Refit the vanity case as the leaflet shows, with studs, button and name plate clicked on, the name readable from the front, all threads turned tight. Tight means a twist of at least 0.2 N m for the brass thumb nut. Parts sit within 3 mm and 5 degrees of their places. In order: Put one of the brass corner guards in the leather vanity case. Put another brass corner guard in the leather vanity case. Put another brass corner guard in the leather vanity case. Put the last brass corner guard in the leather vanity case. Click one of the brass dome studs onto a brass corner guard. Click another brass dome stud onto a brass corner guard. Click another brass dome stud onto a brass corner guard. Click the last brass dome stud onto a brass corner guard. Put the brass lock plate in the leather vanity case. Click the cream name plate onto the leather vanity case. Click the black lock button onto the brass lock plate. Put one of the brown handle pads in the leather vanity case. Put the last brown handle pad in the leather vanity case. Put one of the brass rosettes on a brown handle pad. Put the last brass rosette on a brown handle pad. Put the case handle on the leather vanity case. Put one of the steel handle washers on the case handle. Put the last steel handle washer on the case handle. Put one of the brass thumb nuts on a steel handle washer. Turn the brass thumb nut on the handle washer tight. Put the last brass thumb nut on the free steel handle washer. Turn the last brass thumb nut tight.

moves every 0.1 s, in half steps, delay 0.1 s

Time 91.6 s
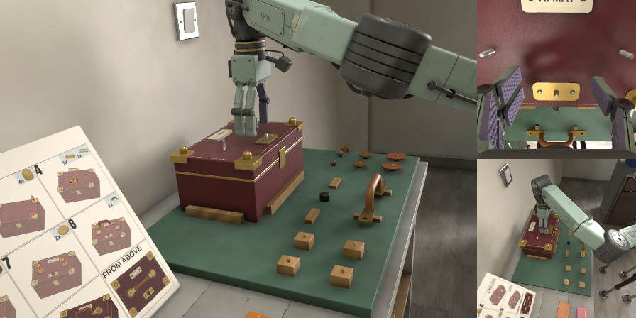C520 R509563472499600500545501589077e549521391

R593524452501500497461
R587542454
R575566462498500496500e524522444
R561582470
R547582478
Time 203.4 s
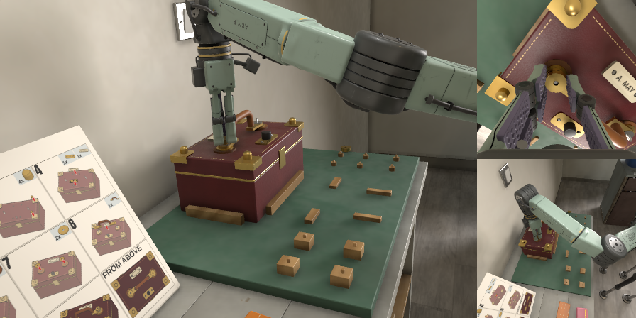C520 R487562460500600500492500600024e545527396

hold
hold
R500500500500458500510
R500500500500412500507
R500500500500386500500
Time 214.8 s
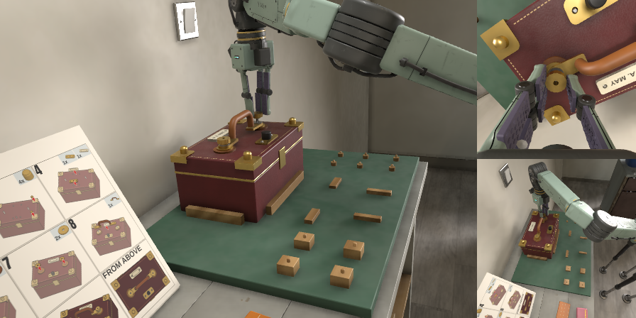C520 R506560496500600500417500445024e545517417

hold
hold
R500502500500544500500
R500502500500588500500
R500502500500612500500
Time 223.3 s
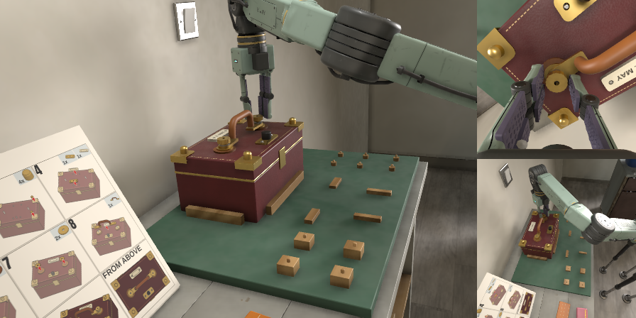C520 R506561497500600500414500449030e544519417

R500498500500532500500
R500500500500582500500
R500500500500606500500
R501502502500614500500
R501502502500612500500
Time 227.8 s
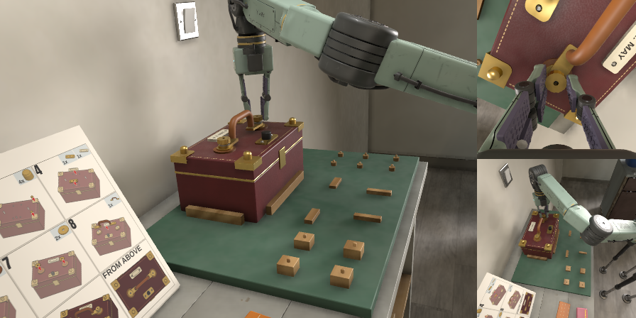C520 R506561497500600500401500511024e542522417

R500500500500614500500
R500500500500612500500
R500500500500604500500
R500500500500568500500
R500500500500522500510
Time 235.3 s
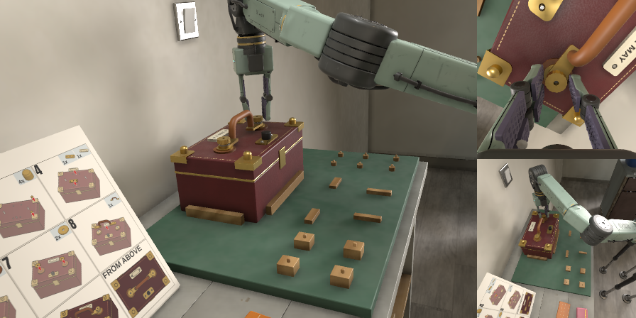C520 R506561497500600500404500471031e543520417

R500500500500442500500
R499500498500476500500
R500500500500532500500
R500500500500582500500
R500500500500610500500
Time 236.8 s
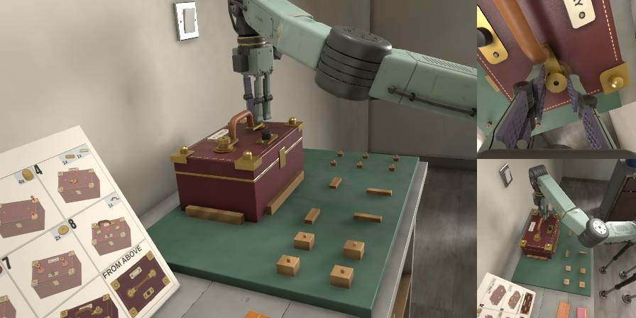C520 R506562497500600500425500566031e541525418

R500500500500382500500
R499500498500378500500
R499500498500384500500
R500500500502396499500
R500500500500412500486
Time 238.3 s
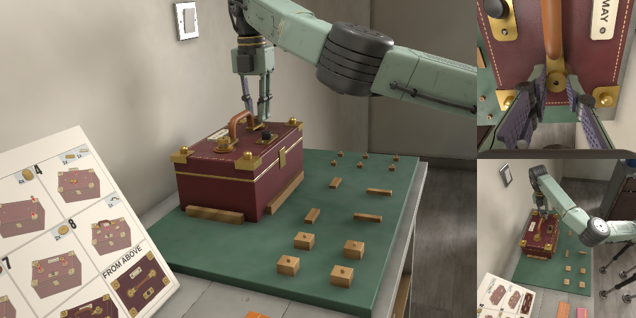C520 R506562497500600500425500566024e541525418

R500500500500568500500
R500500500500528500500
hold
hold
R500498500500456500510
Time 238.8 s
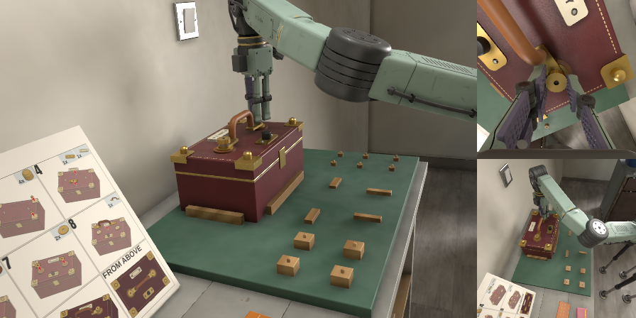C520 R506562497500600500448500585024e541527418

R499498498500410500507
R499500498500384500500
R500502500500380500500
R500500500500380500500
R500498500500382500500
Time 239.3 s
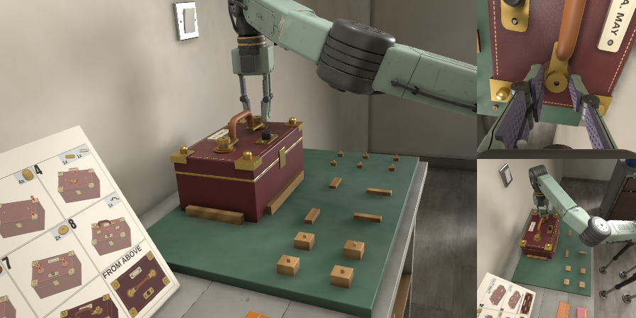C520 R506562497500600499400500509031e542522417

R500500500502394499500
R499500498500412500486
R499500498500442500500
R500500500500476500500
R500500500500532500500
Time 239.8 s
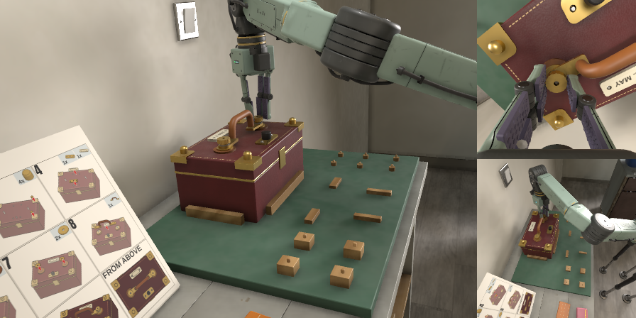C520 R506561497500600500415500447025e544519417

R500500500500582500500
R500500500500608500500
R500500500500614500490
R500500500500614500500
R501500502500610500500
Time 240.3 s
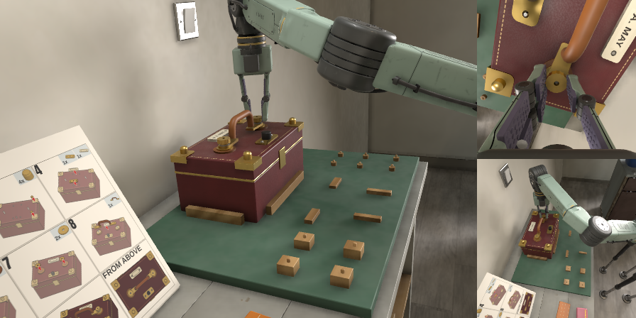C520 R506562497500600500405500532024e542524417

R501500502500612500500
R501500502500608500500
R501500502500568500500
R500500500500520500510
R500500500500460500507
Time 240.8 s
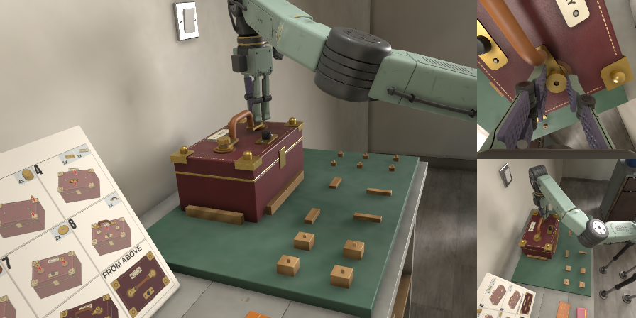C520 R506562497500600500446500584025e541526418

R500500500500414500500
R500500500500388500500
R500500500500382500500
R499500498500380500500
R499500498500384500500
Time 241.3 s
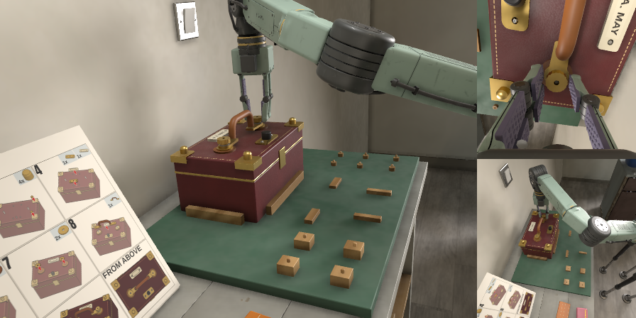C520 R506562497500600499400500510031e542523417

R500500500500394500500
R500500500500412500486
R500500500501440502500
hold
R500500500500532500500
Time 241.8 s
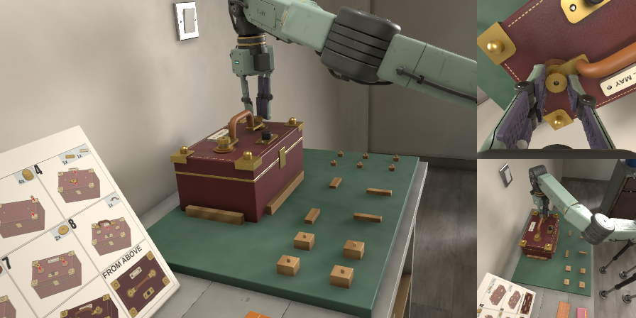C520 R506562497500600500415499447025e544519417

R500500500500582500500
R500500500500608500500
R500500500500616500490
R500500500500614500500
R500500500500610500500
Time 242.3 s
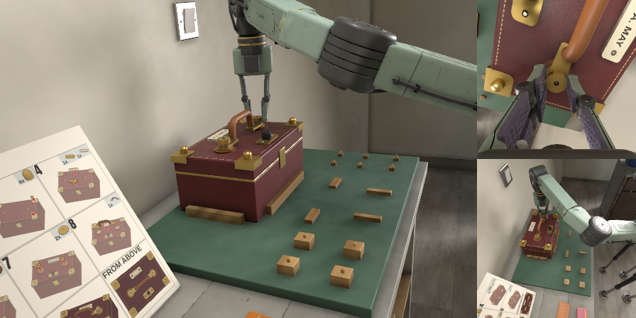C520 R506562497500600500405500531024e542524417

R500500500500614500500
R500500500500606500500
R500500500500568500500
R500500500500520500510
R500500500500460500507
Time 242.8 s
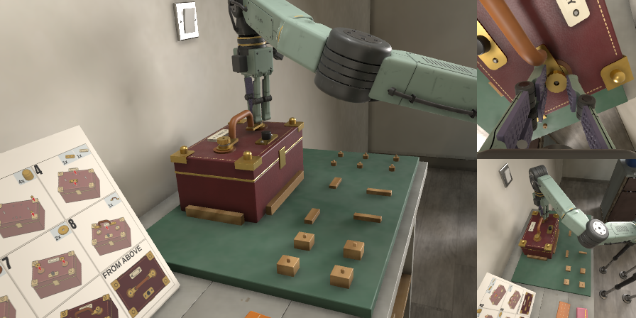C520 R506562497500600500446500584024e541527417

R500500500500414500500
R500498500500390500500
R500500500500382500500
R500500500500380500500
R500500500500382500500
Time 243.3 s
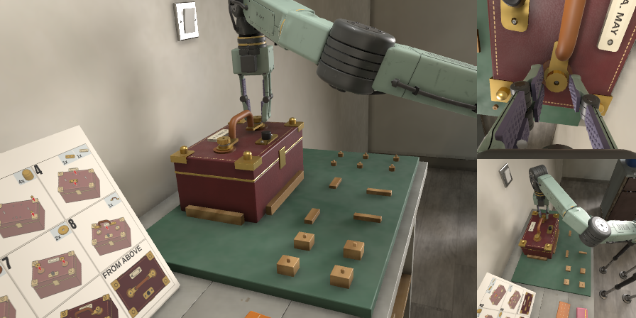C520 R506562497500600500400500509031e542523417

R500500500502396499500
R499500498500410500486
R499500498500440500500
R500500500500476500500
R500500500500534500500
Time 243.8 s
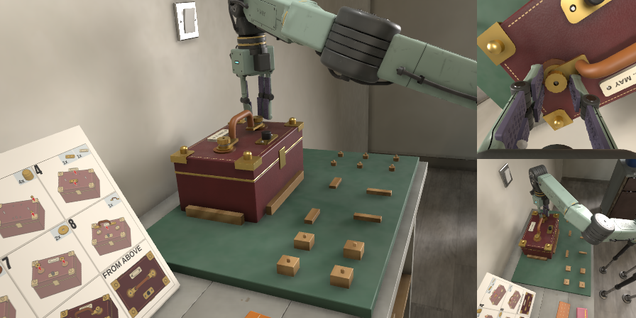C520 R506562496500600500415500447031e544519417

R500500500500582500500
R500500500500608500500
R501500502500612500500
R501500502500612500500
R501500502500612500500
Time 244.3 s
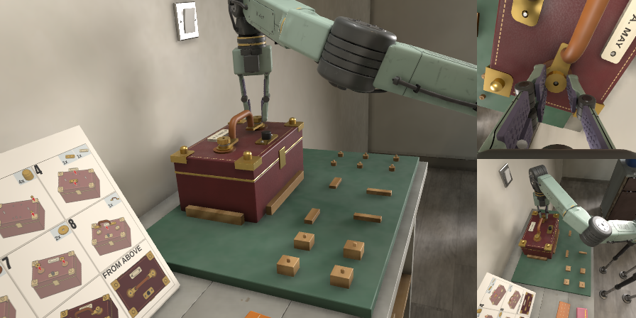C520 R506562497500600500405500531024e542524417

R501500502500612500500
R501500502500608500500
R503500501500570500500
R502500499500522500510
R502500499500462500507
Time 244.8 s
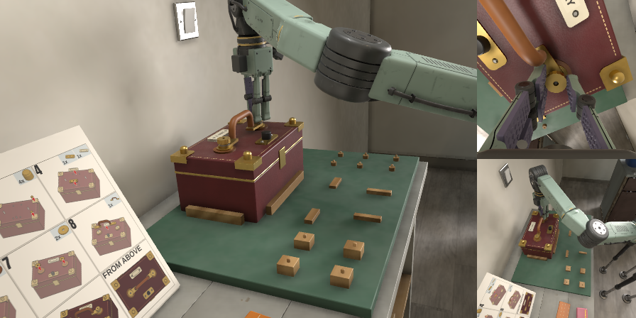C520 R506562497500600500447500584024e541527418

R502500499499414498500
R500500500499386498500
R500500500500380500500
R500500500500378500500
R500500500500380500500
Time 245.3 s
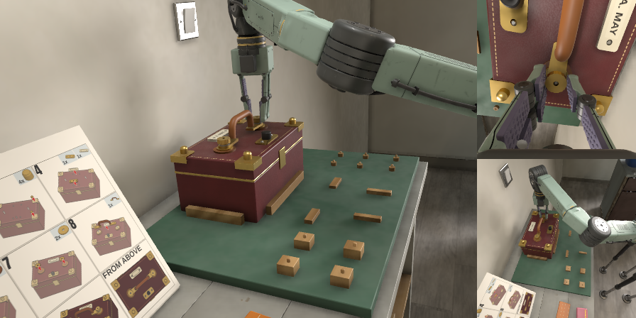C520 R506562497500600500401500510030e542523417

R500500500500392500500
R499500498500410500486
R500500500502440499500
R499500498500476500500
R500500500500532500500
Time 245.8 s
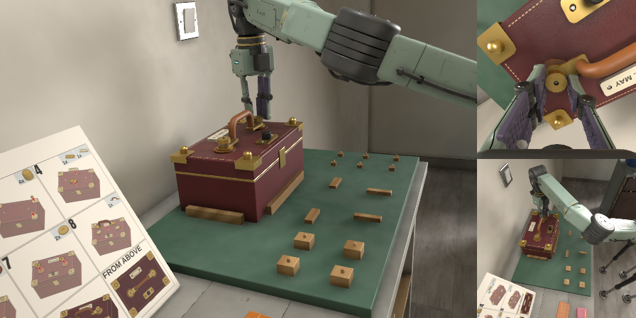C520 R506562496500600500415500447025e544519417

R500500500500582500500
R500500500500608500500
R500500500500614500500
R501500502500614500500
R501500502500614500500
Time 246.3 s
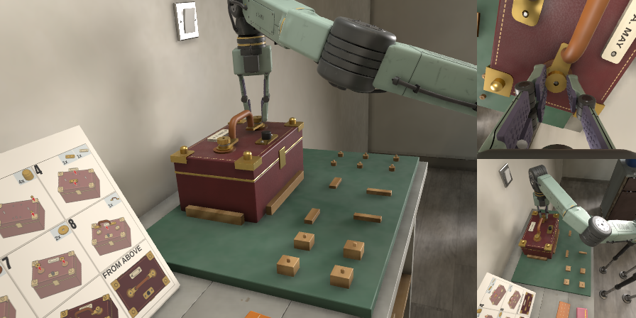C520 R506562497500600500405500530024e542524417

R501500502500616500500
R500500500500604500500
R500500500500568500500
hold
hold
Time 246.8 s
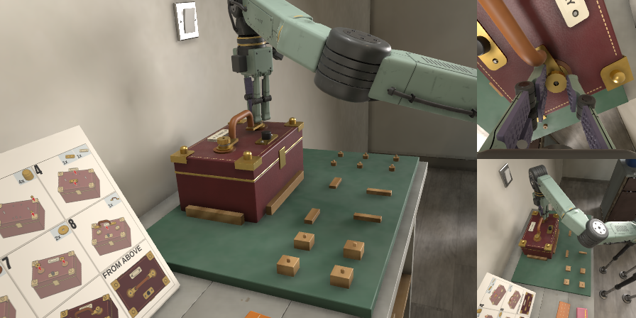C520 R506562497500600500448500585024e541527418

hold
R500500500500456500510
R500500500500410500507
R500500500500386500500
R500500500500380500500
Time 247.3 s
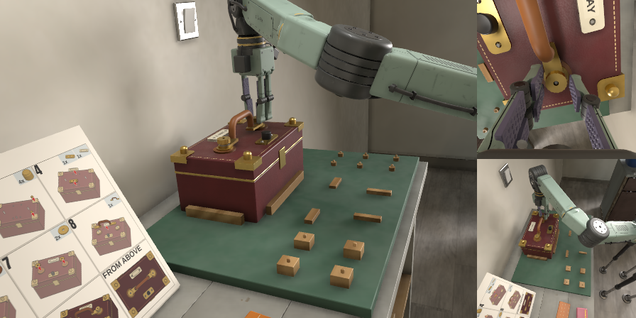C520 R506562497500600500413500550031e542525418

R500500500500378500500
R500500500500382500500
R500500500501396502500
R499500498500414500483
R500498500502440499500
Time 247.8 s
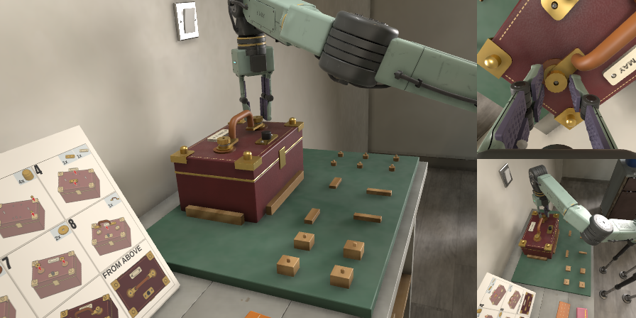C520 R506562497500600500409500458031e543520417

R500500500500476500500
R502500499500532500500
R500500500500582500500
R500500500500608500500
R501500502500606500500
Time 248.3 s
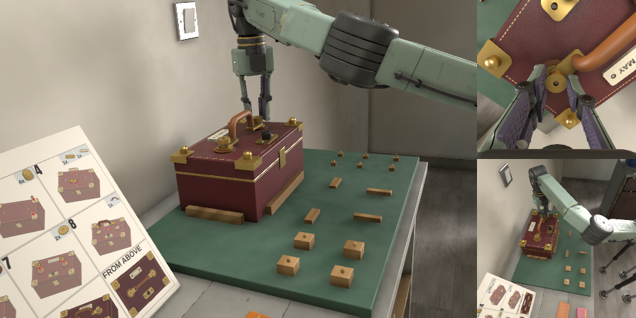C520 R506562496500600500400500490024e543522417

R501500502500570500500
R501500502500528500500
hold
hold
R500500500500544500500
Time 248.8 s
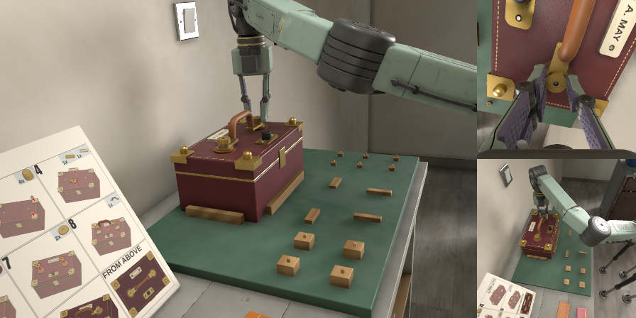C520 R506562497500600500402500522024e542523417

R500500500500588500500
R501500502500612500500
R501500502500604500500
R503500501500568500500
R502500499500528500500
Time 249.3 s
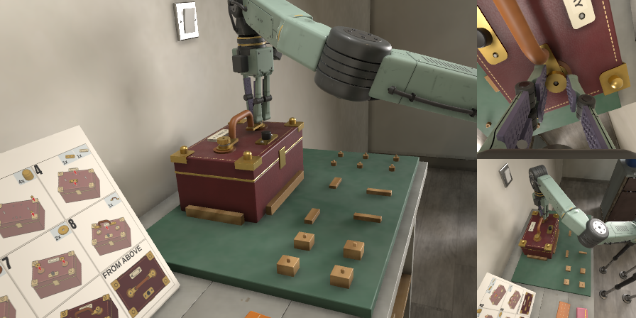C520 R506562497500600500445500584024e541527418

hold
hold
R500500500500456500510
R500500500500410500507
R500500500502384499500
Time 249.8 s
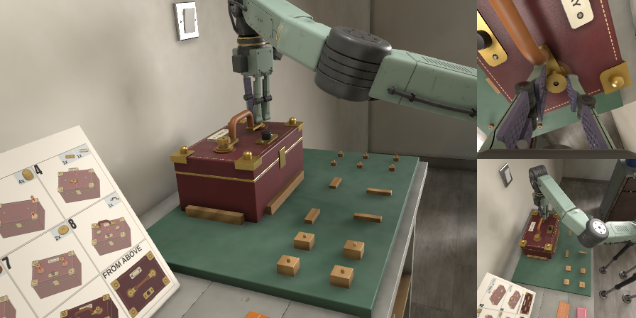C520 R506562497500600500425500566030e541525418

R500500500502382499500
R501500497500382500500
R499500498500380500500
R500500500500392500500
R499500498500410500483
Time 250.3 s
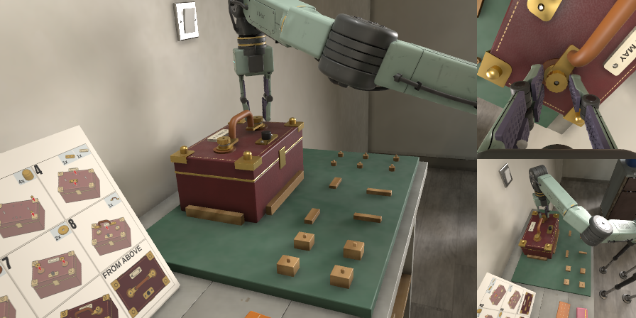C520 R506562497500600500404500471031e543521417

R500498500500442500500
R500500500500476500500
R500500500500534500500
R500500500500574500500
R500500500500564500500
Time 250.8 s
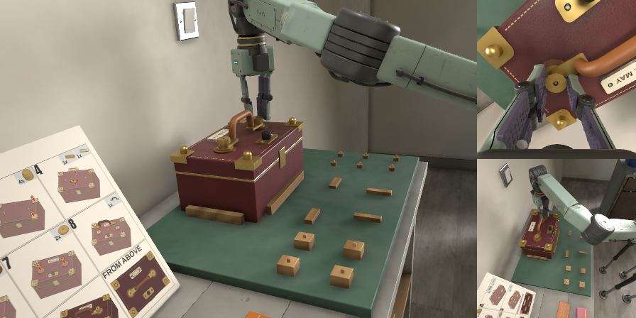C520 R506562497500600500405500470025e543521417

R500500500500528500500
hold
hold
R500500500500546500500
R500500500500590500500
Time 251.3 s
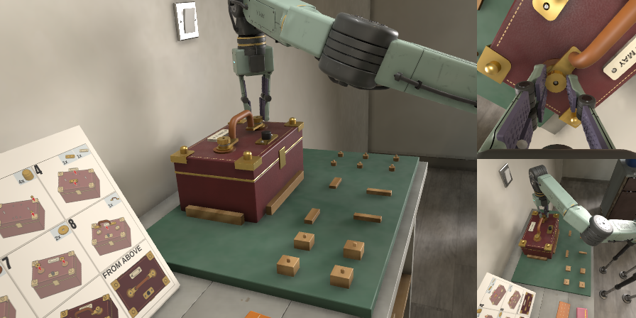C520 R506562497500600500400500491024e543522417

R502500499500614500500
R499500498500606500500
R499500498500572500500
hold
R497500499498508501500
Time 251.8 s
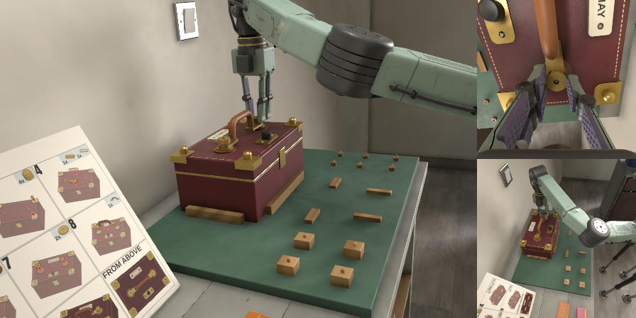C520 R506562497500600501418500557024e541525417

hold
hold
R497500499500502500510
R497500499500502500507
hold
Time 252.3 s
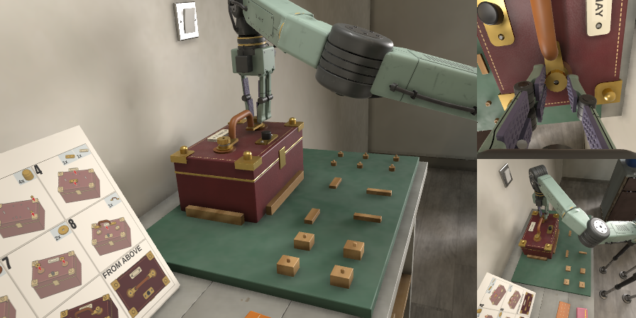C520 R506562497500600500418500558031e541525417

hold
hold
hold
R502488499
R504474500
R520462502
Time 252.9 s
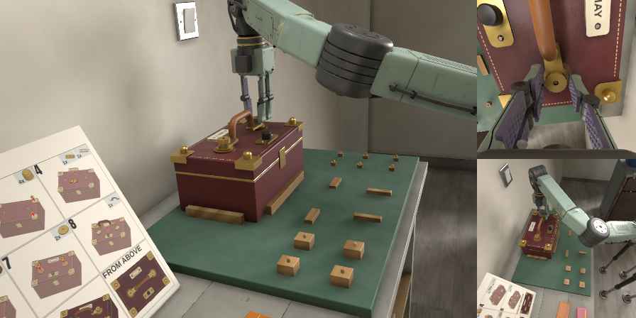C520 R506560497500600500419500558032e542524418

R542462506500500500538
R574474510
R599490513
R609498512
R612498513
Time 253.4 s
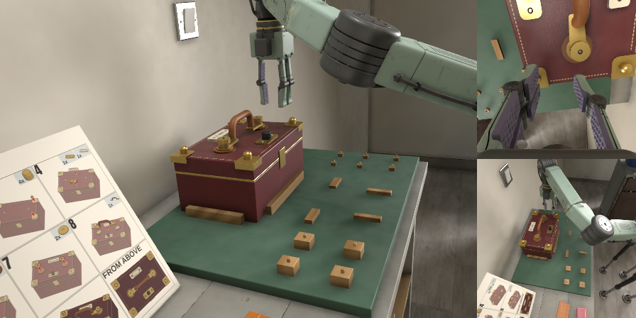C520 R522554499500600500419499558051e544520415

R615498514
R610498514
R601498512499500498500
R585498510
R564500508
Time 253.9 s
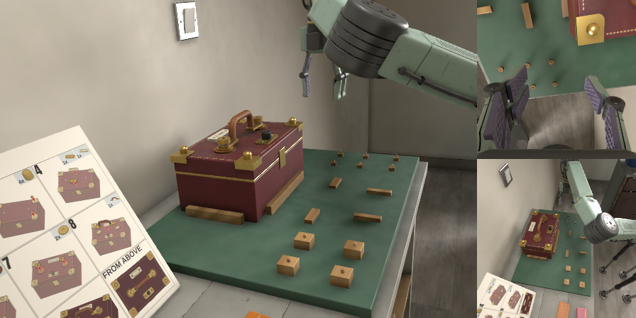C520 R550553502499600500419499558070e545516415

R542500506
R521500504
hold
hold
hold
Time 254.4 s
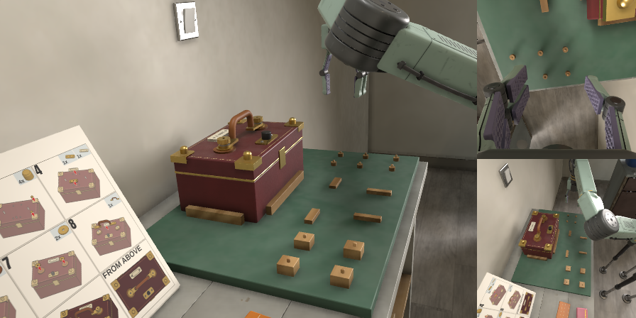C520 R557553503500600500419500558070e546515417

hold
hold
hold
hold
hold
